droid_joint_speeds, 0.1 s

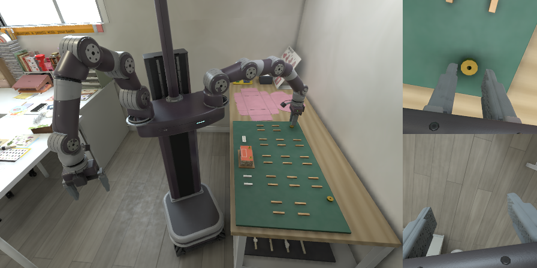R joints 38 16 32 100 0 33 -38, 340 -409 1034, 0 0 -100, 0 100 0, 94. L joints 91 79 4 53 1 45 -26, 51 722 859, 2 0 -100, -91 41 -2, 34. Torso joints 808. Base. Camera 931 -165 1621, -77 23 -59, 33 94 -5

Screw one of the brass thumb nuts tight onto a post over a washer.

[0.00, 0.00, 0.00, 0.00, 0.00, 0.00, 0.01, 0.00, -0.01, 0.21, -0.01, -0.17, 0.00, -0.03, 0.01, 0.64, -0.001, 0.000, 0.000, 0.00]
